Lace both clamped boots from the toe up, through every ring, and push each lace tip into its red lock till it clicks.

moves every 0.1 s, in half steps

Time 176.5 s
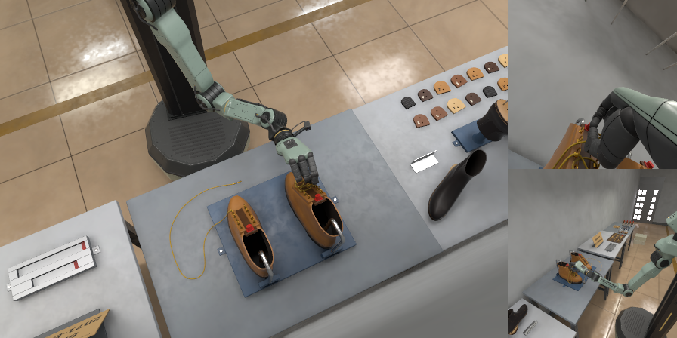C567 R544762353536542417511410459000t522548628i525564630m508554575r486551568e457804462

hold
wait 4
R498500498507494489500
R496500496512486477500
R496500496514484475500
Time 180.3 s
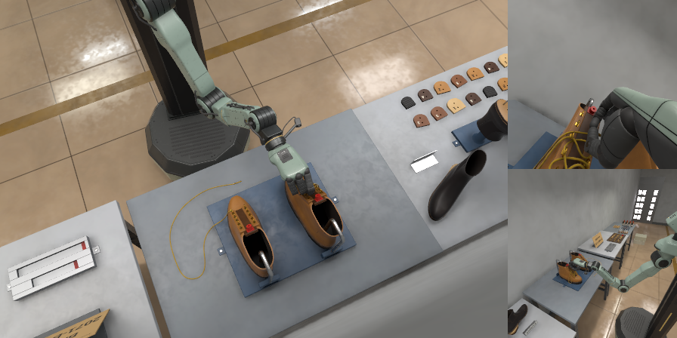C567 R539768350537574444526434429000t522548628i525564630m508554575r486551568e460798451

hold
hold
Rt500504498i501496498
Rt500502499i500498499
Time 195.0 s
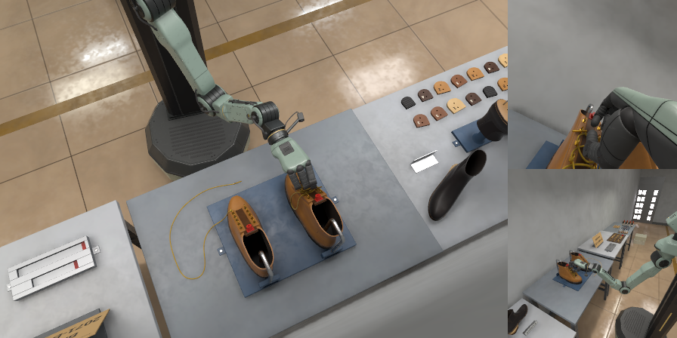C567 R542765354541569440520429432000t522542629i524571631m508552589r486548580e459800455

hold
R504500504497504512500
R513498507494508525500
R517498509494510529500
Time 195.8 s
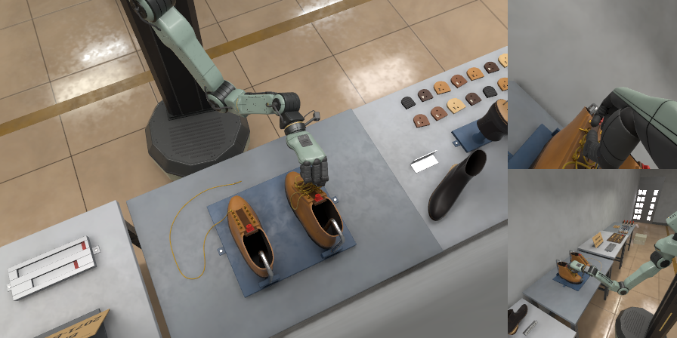C567 R546766356508573432536434434000t522542629i524571631m508552590r486548580e470795455

R517500509494510529500
R517502507494510529500
R516504505494508527500
R514510499494506521500
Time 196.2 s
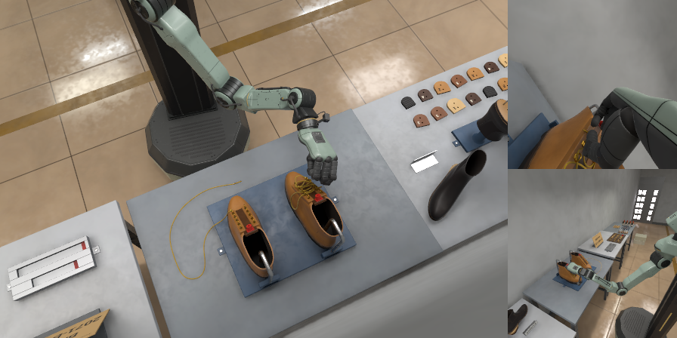C567 R548766357490570429544439434000t522542629i524571631m508552590r486548580e477790456

R512512495497504514500
R506508496499502506500
hold
R500500500500500500500
hold
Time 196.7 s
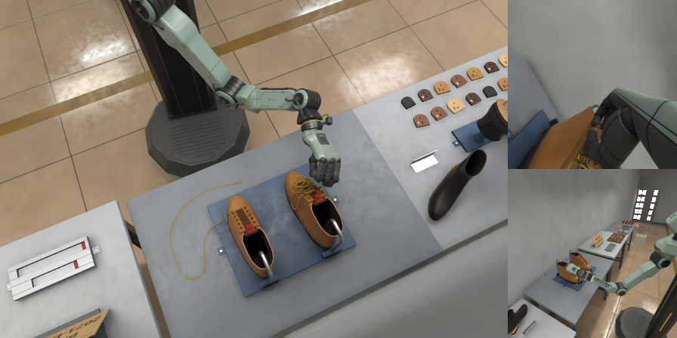C567 R550768356484567428547441434000t522542629i524571631m508552590r486548580e478789456

R500500498
R499504494500504500500
R497510488498508502500
R499510488498506502500
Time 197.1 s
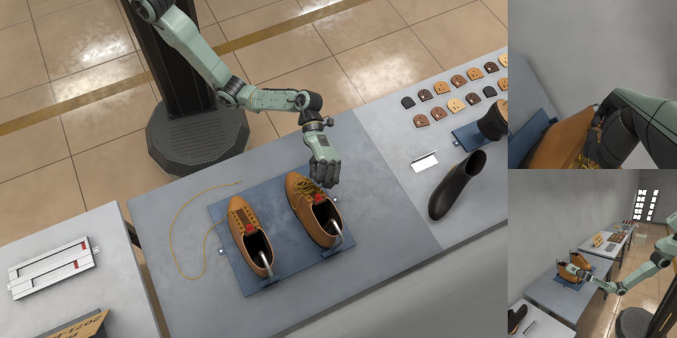C567 R549768356482567428546441433000t522542629i524571631m508552590r486548580e479788456

R499508492
R498504496
hold
hold
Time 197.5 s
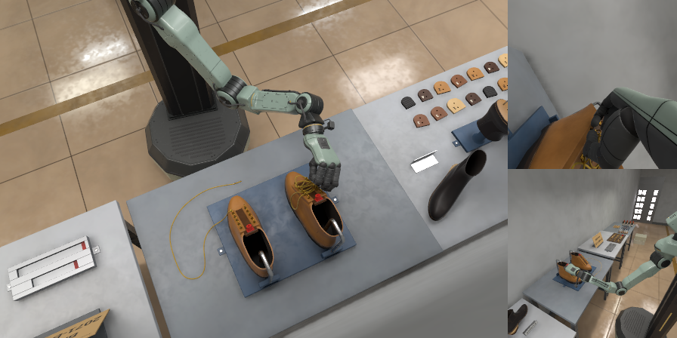C567 R549770354481567428545441433000t522542629i524571631m508552590r486548580e479788456

hold
Rt500504500i500496500
Rt500505500i501495500
Rt500505500i501495500
Rt500504500i501495500
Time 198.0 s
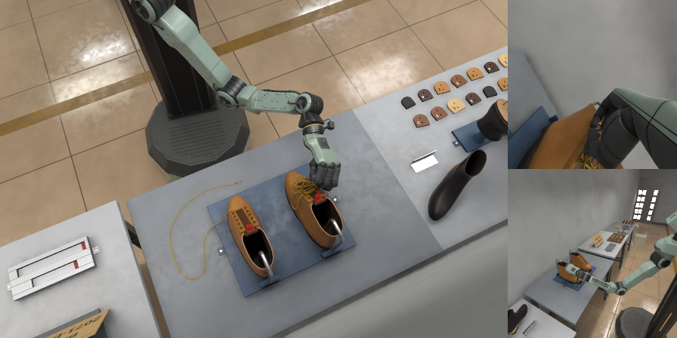C567 R549770354481567428545441433000t522547629i525567631m508552590r486548580e479788456

R504502500t500503500i500495499
R512504501t500503500i500495499
R518502504t500500499i500498499r500500499
R519500510t501503497i501496497m500500497r500500497
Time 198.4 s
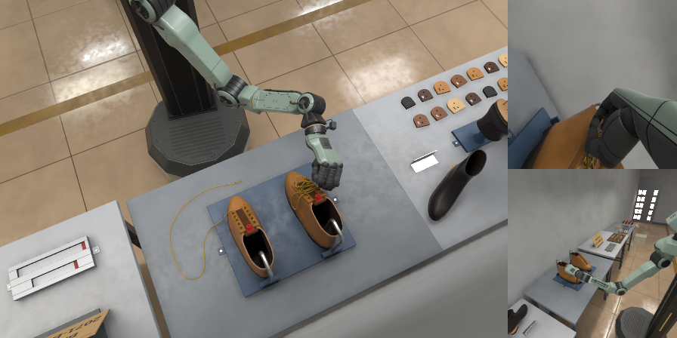C567 R551770354480567428545441433000t522548629i525564632m508552589r486548580e480787456

R519492516t501506496i501494496m500500496r500500496
R516482523
R512470525i501494497m500500496r500500496
R510458527500500498500m500500496
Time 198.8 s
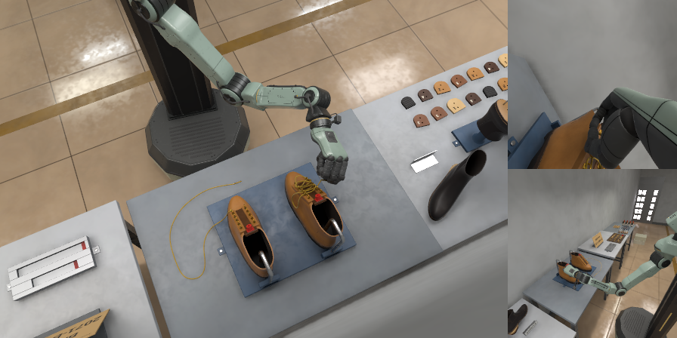C567 R555767359481567428545441433000t522548628i525564631m508552585r486548575e483786457

R514446523500500496500m500500496r500500497
R521434514499500492500m500500496r500501497
R529422506499502488500
R532414503499500486500m500500496r500501497
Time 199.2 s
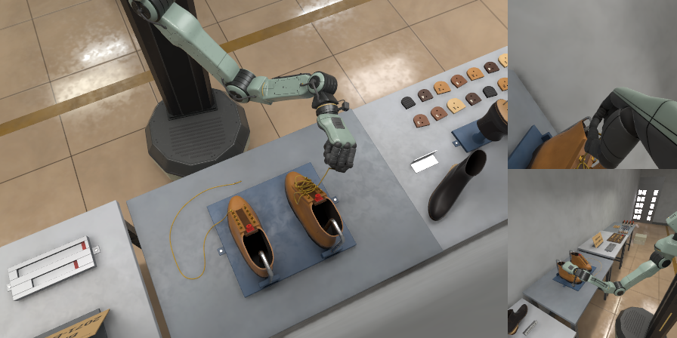C567 R560753362484567428541438433000t522548628i525563631m508553580r486549571e489779457

R534410503497500486500
R534408501497500486500m500501497r500501497
R532412501497500486500
R530422501497500486500
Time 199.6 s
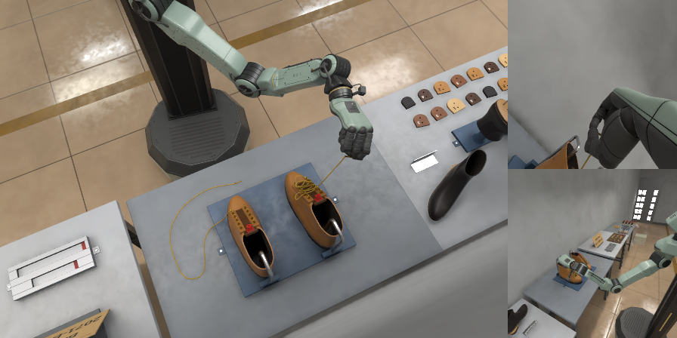C567 R568732363491567426534433434000t522548628i525563631m508553576r486550568e498767454

R524436502497500488500m500501499r500502499
R520450502497500492500
R512468501499498494500
R504486500
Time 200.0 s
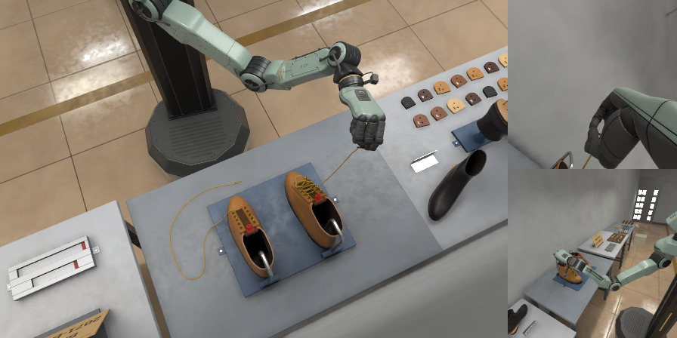C567 R572721363496567426529430435000t522548628i525563631m508554575r486552567e503759453

R500498498
R500500500498500500500
hold
hold
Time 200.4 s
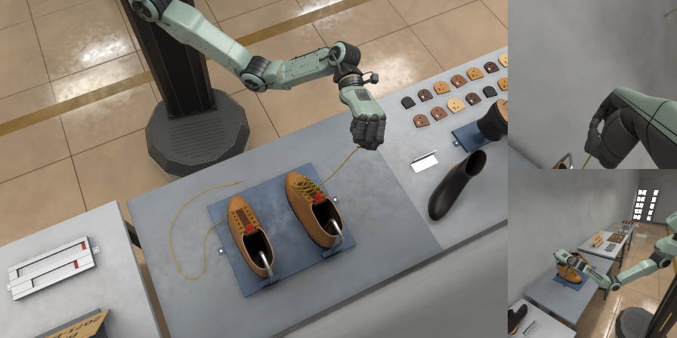C567 R573721363496566425529429436000t522548628i525563631m508554575r486552567e503759453

hold
hold
hold
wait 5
R492516495497498492500
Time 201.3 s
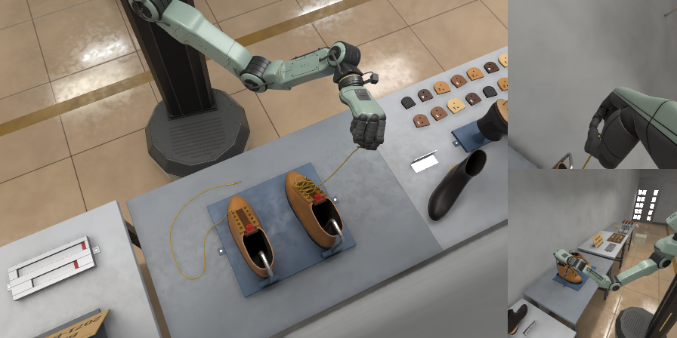C567 R573721363496566425529429436000t522548628i525563631m508554575r486552567e503759453

R483536491495494484500
R477554488494490478500
R475562484492490473500
R473570484491488471500
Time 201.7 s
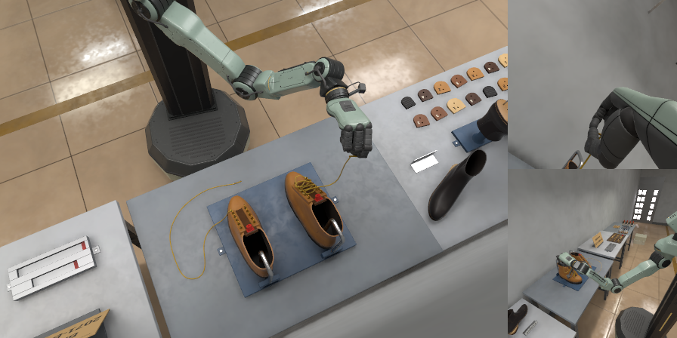C567 R569729361509563423523423440000t522548628i525563631m508554575r486552567e493774454

R471572484489488471500
R468568483489488469500
R469560485489490469500
R467548485487492469500
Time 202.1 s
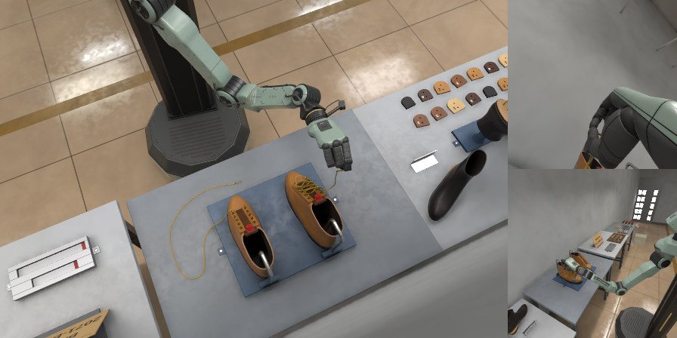C567 R564744357530553420509415447000t522548628i525563631m508554575r486552567e478790456

R467536485485494469500
R469524487485494471500
R467518487485496471500
R465514487486498473500
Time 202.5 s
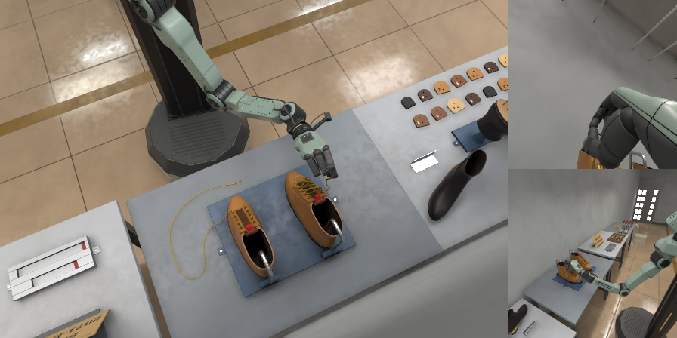C567 R557750354544535418491410457000t522548628i525563631m508554575r486552567e467797459

R465514487486498475500
R465514489491498483500
R467514489495498490500
R469512489
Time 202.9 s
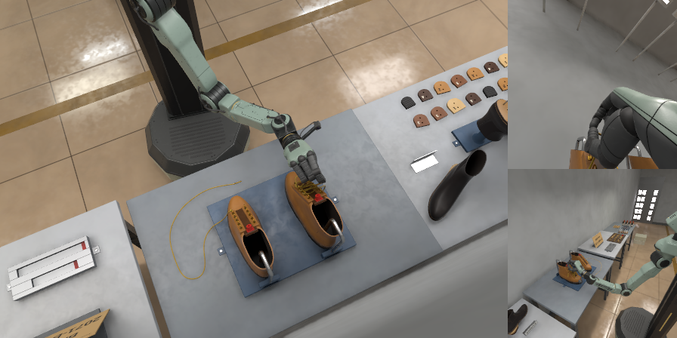C567 R549754351550521416477409464000t522548628i525563631m508554575r486552567e461801460

R473512490
R483508493
hold
hold
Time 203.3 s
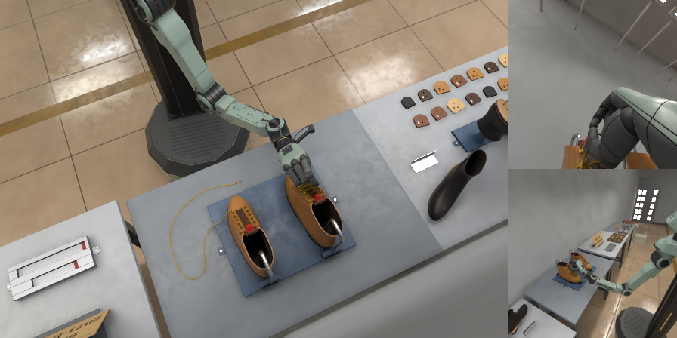C567 R545755350550520416477409464000t522548628i525563631m508554575r486552567e458802460

R500500500
hold
hold
R498500498508496499500
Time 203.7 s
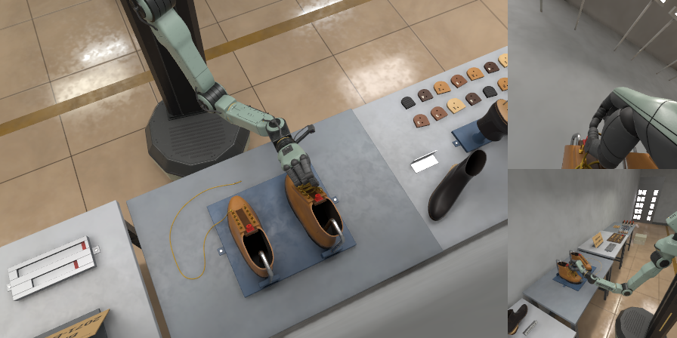C567 R545756349551521416477410463000t522548628i525563631m508554575r486552567e459802460

R498502496516490501500
R500500496516486501500
R500500496516486501500
R500502498518486500500
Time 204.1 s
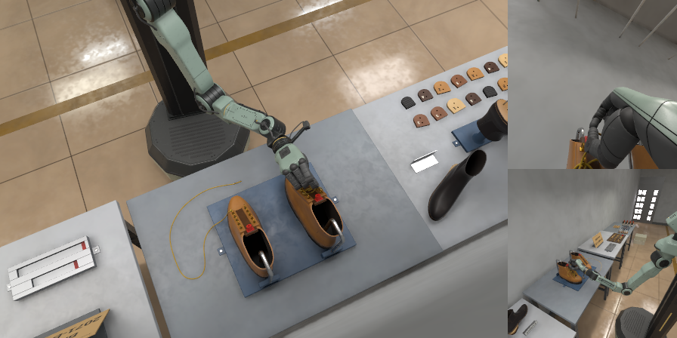C567 R545756349559531425482415450000t522548628i525563631m508554575r486552567e457802459

R500502498518486500500
R498502496518486500500
R499502494518486502500
R499502494520484502500
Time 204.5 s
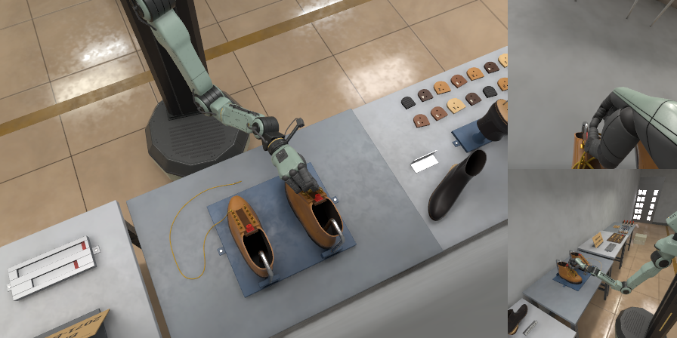C567 R545757348566542437489423437000t522548628i525563631m508554575r486552567e456802456

R502506496524482500500
R501508494524480500500
R501510494516486501500
R500512496508494501500
